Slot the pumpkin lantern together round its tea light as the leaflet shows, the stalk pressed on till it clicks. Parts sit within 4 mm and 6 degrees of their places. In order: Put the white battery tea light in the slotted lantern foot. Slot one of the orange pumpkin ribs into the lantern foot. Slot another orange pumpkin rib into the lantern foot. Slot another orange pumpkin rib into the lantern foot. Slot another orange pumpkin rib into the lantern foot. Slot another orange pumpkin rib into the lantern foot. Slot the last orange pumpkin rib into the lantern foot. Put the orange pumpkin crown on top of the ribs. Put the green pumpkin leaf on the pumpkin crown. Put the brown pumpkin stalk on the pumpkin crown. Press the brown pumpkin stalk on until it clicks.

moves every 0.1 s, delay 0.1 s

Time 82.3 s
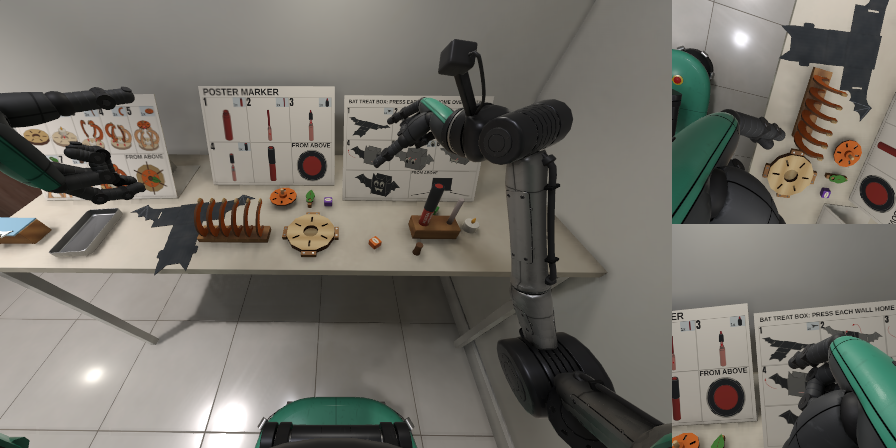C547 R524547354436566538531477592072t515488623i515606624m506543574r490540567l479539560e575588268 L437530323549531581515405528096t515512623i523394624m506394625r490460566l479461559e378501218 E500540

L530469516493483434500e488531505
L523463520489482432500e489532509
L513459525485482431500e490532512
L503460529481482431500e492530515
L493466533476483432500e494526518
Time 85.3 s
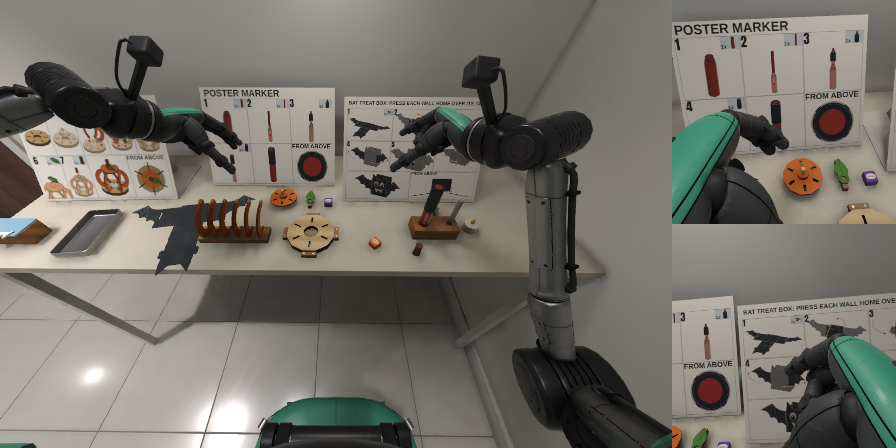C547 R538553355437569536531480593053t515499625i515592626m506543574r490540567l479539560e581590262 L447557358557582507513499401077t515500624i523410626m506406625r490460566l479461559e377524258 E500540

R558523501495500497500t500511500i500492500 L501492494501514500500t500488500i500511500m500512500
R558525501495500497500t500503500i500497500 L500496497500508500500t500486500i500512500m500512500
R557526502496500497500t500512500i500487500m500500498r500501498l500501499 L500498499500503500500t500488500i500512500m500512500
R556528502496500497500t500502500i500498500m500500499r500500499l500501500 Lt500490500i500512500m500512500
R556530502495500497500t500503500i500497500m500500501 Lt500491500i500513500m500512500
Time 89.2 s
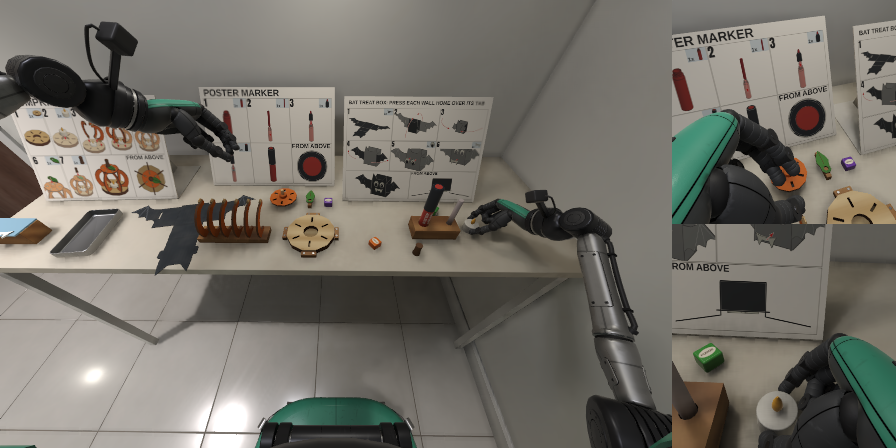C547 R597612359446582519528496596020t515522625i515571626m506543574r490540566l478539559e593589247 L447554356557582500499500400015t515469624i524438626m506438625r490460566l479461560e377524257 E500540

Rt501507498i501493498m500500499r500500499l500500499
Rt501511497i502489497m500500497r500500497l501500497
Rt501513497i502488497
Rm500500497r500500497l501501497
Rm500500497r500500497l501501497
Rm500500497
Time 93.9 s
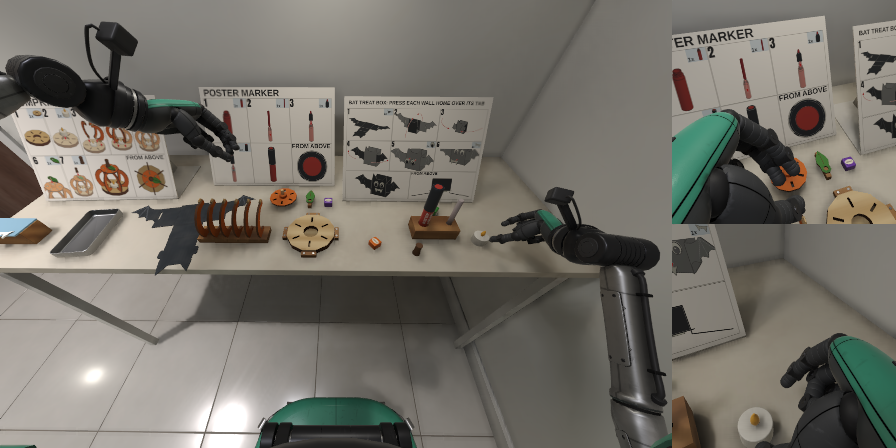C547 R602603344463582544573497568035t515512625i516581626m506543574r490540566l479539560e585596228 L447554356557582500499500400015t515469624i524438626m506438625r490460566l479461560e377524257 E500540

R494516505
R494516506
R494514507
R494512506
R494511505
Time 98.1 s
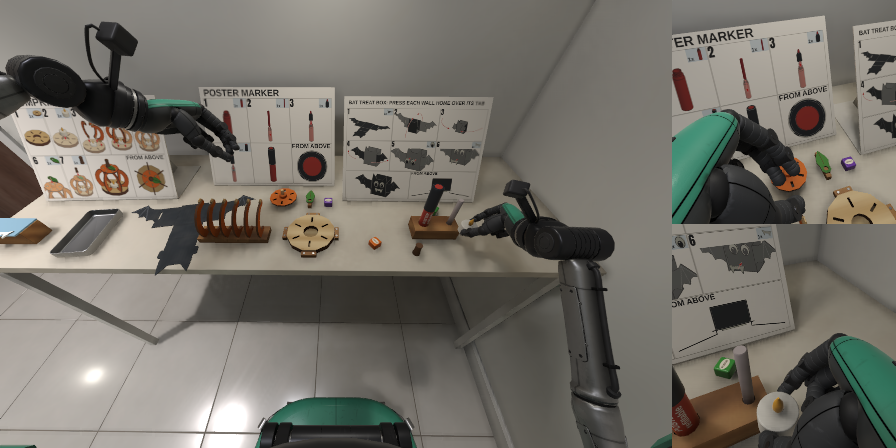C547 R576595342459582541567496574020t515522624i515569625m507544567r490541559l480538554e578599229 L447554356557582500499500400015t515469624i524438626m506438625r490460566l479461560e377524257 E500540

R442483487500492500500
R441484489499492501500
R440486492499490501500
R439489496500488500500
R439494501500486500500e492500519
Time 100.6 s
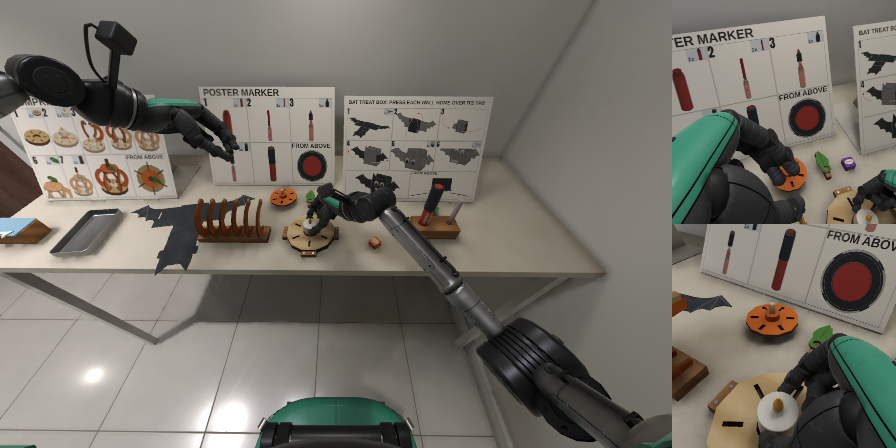C547 R484606355443581491477495597019t515522624i515569625m507544567r490541559l480538554e569588270 L447554356557582500499500400015t515469624i524438626m506438625r490460566l479461560e377524257 E500540

hold
hold
R499502500500500499500
R499504500
R500506500
R500507499499500500500
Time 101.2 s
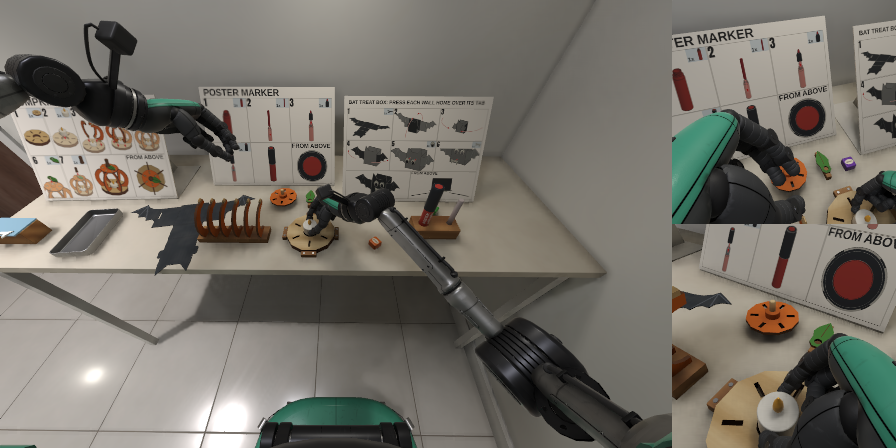C547 R483608355443582491477495597019t515522624i515569625m507544567r490541559l480538554e568588270 L447554356557582500499500400015t515469624i524438626m506438625r490460566l479461560e377524257 E500540

R500507499
R500507500
hold
Rt500507499l500499500
Rt499507499
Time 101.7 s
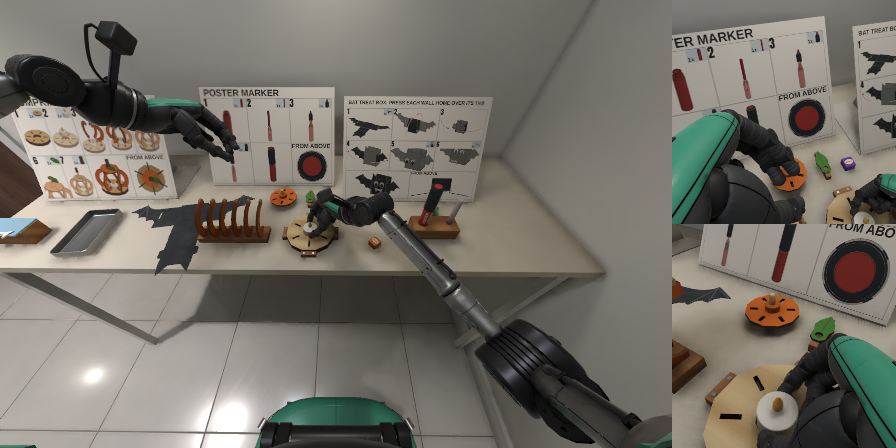C547 R483610355443582490477496597020t517522624i515569625m507544567r490541559l479538554e568589270 L447554356557582500499500400015t515469624i524438626m506438625r490460566l479461560e377524258 E500540

hold
Rt499506499i501492498 L499500500500499500500
Rt499502500i500497500 L497501499500495502500
Rt500499500i500501500 L493503498500490504500
Ri500501500 L488506497500484507500
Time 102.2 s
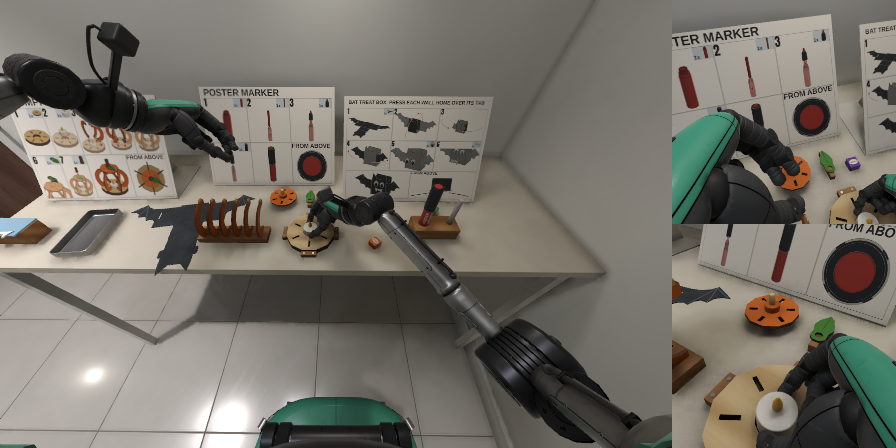C547 R483610355443582490477496597021t517521624i515570625m507544567r490541559l479538554e568588270 L445555355555584504507500400015t515469624i524438626m506438625r490460566l479461560e376524256 E500540

Rt500498500i500502500 L485509497500479509500
Rt499497500i500502500 L484510497499476510500
R499501499t499493500i500507500m500500501r500500501l500501501 L483510497499474510500
R500493499t498489501i500509500m500500504r500500502l500501503 L483510498499473510500
R500483499t497488501i500507500m500500506 L483511498498473510500
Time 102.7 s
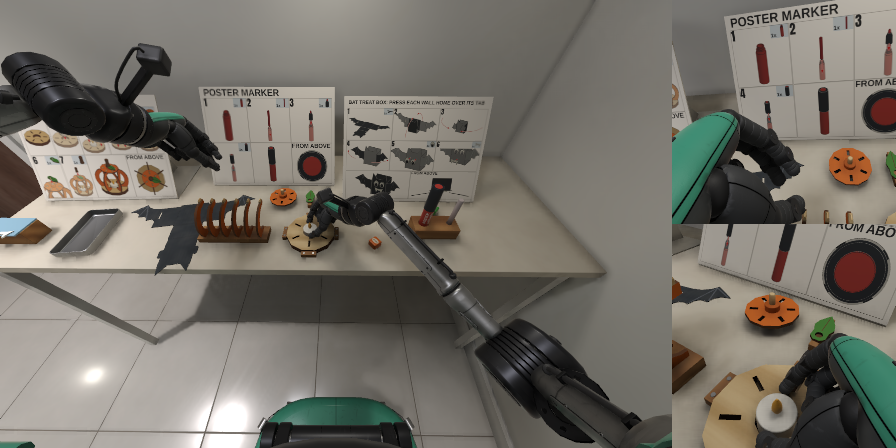C547 R483609355444582490477496597030t517515624i515577625m507543568r490541560l479538555e568588270 L436560355534591523548504412015t515469624i524438626m506438625r490460566l479461560e376524256 E500540

R502471500500501501500t498495500r500500502 L484512498497473511500e509493521
R505465497500501502500t499501500m500500503r500500502l500500502 L484512498495473511500
R518463490499500503500t500503500 L484512499494473510500
R532464484498500505500t500503500m500500501r500500502 L484514499493473509500
R541467479498501505500r500500502l500501501 L485514499493473509500
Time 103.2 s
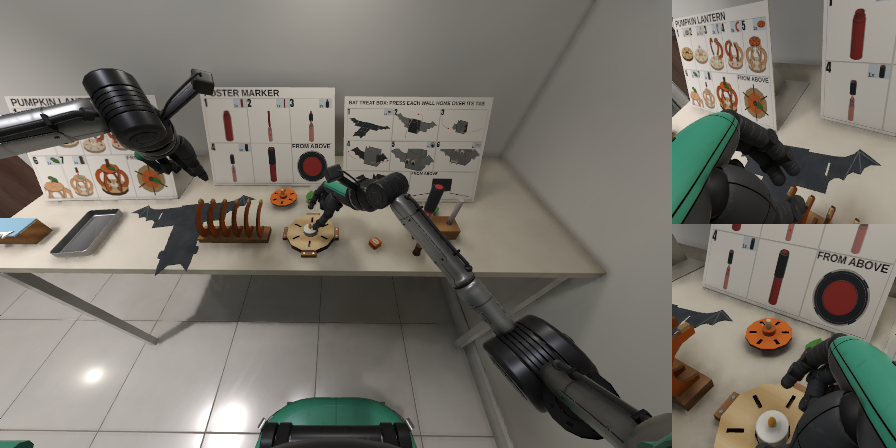C547 R490592351440579490479496598035t515512624i515581625m507543573r490541563l479538558e574587270 L426567354505597525582510444015t515469624i524438626m506438625r490460566l479461560e383522268 E500540

R544469477498501505500 L486515499492473509500
R545471476497501505500r500500502l500501501 L488516500492473508500e525498532
R546472476497500506500r500499501 L490518501491473508500
R547474475498500505500r500499501 L493518501491475507500e528500529
R547475475498500505500 L495519501492478505500e527499525
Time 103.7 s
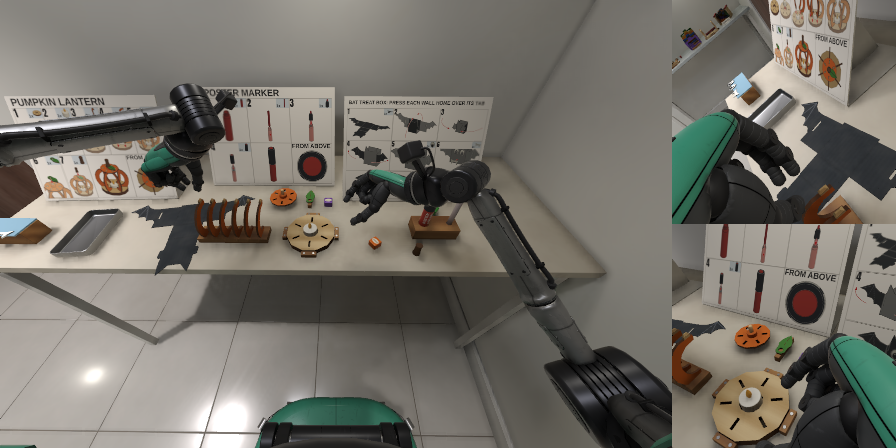C547 R514577339432573489482497598034t515513624i515581625m507543574r490540566l478539559e592586258 L419575354483598508597518486015t515469624i524438626m506438625r490460566l479461560e395522283 E500540

R547477474497500505500 L496518501495485503500e520497517
R548479474497500505500 L497517500497493501500e511495508
R546480475498500505500 L498511499
R541482478498500505500 L499503500500500500500
R532487483498500504500
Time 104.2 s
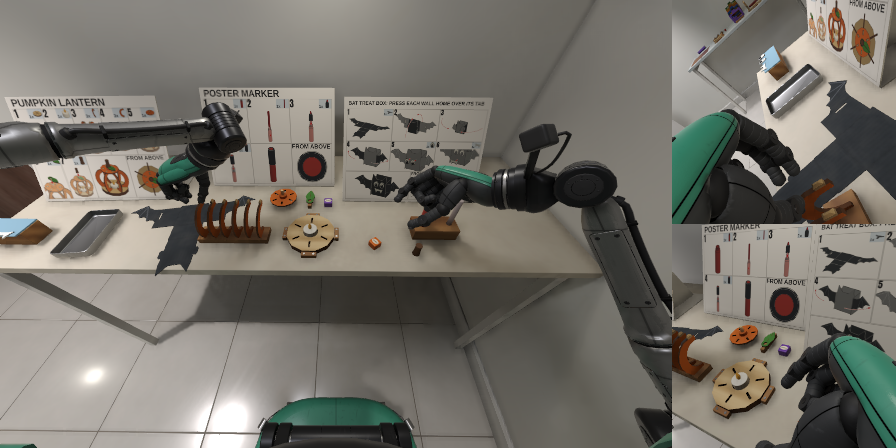C547 R538566326426566488484499599034t515513624i515581625m507543574r490540566l478539559e604582242 L417582354479598500598521499015t515469624i524438626m506438625r490460566l479461560e401521288 E500540

R522491489 L500500500
R512495495499500501500 L500500500
hold
hold
hold
L499505501
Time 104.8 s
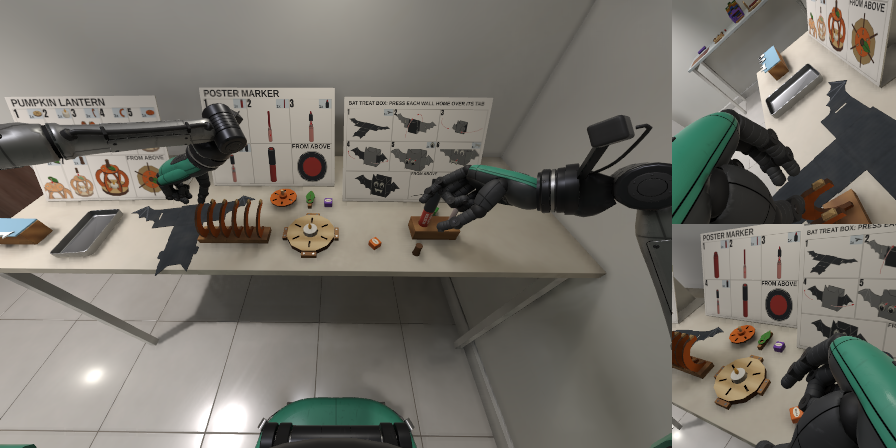C547 R544563323425564488484500599034t515513624i515581625m507543574r490540566l478539559e606582239 L417582354479598500598521499015t515469624i524438626m506438625r490460566l479461560e401521288 E500540

L497510502499500500500
L497513502
L497513501
R500500499 L498513500
L498511500
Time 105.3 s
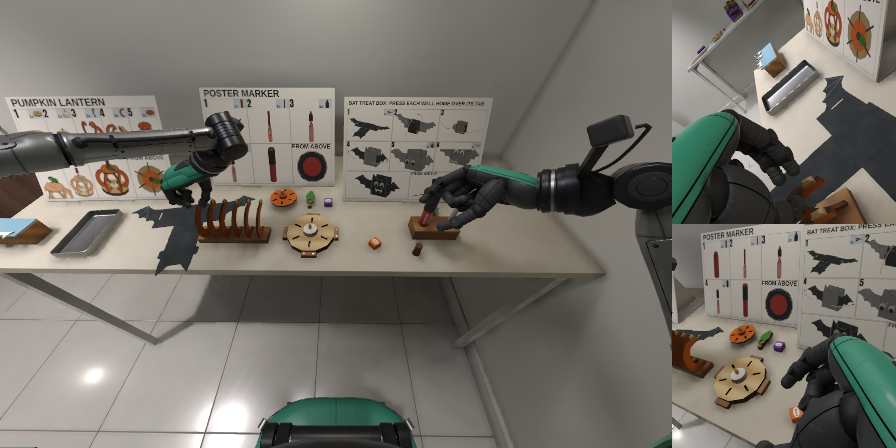C547 R544563323425564488484500599034t515513624i515581625m507543574r490540566l478539559e606582239 L416588354479598499598521498015t515469624i524438626m506438625r490460566l479461560e401524289 E500540

L499506500
hold
L500500500
hold
Lt500497500i500504500m500503500
Lt500495500i500506500m500505500
Lt500495500i500506500
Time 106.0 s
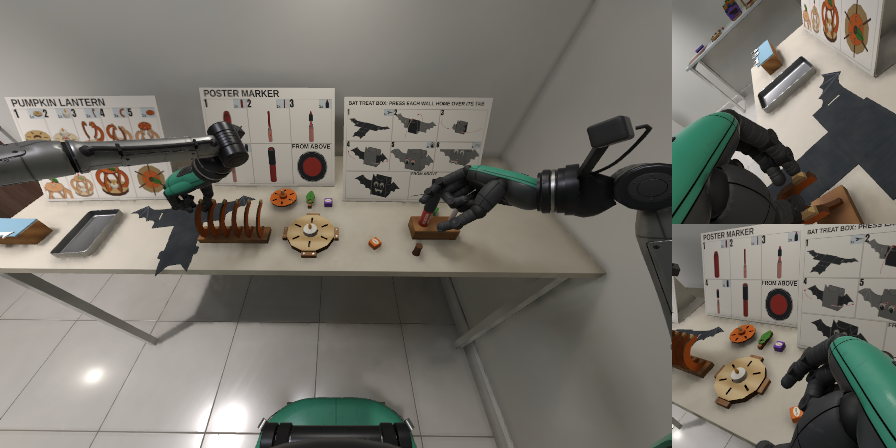C547 R544563323425564488484500599034t515513624i515581625m507543574r490540566l478539559e605582239 L416590354479598499598521499012t515467624i524440626m506440625r490460566l479461560e401524289 E500540

Lt500495500i500507500m500505500
Lt500495500i500507500m500505500
Lt500495500m500505500
Lt500494498i499505498m500502499l500500499
Lt502482493i497510496m500506496r500500498l500500498
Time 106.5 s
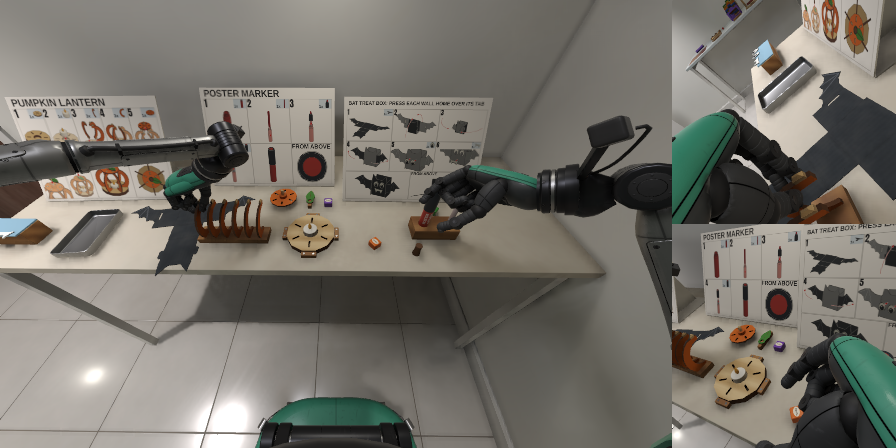C547 R544563323425564488484500599034t515513624i515581625m507543574r490540566l478539559e605582239 L416590354479598500598521499001t515463625i525446627m506446626r490460566l479461560e401524289 E500540

Lt503471486i496515493m499511493r500500497l501500497
Lt504469484i495517492m499513492r500500497
Lt504469485i495518492m499514492r500500497l501499497
Lr500500497
Lr500500497l500500498
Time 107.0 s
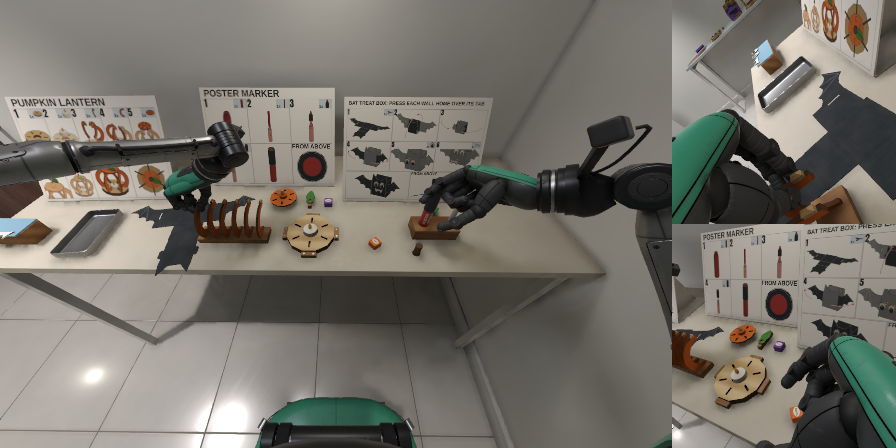C547 R544563323425564488484500599034t515513624i515581625m507543574r490540566l478539559e605582239 L416591354479598500598521499000t514460624i520446626m505446625r490460562l479460556e401524289 E500540

Li500519492r500500497l500500498
hold
Lt504470485r500499498l501502500
Li494519491
Li492520490
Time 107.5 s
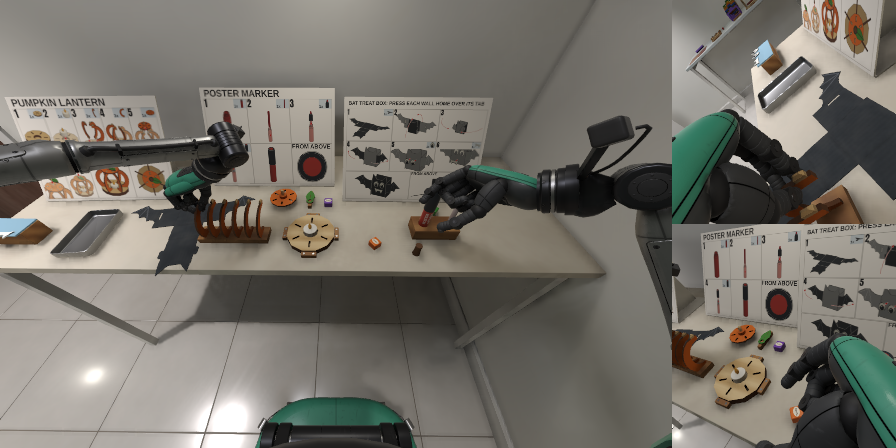C547 R544563323425564488484500599034t515513624i515581625m507543574r490540566l478539559e606582239 L416590354479598499598521499000t516461624i525447626m505447625r490459559l479462554e401524289 E500540

hold
Ll501500500
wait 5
L502491500
L503480500e501489500
L505466500e503478500
L507456500e505468498
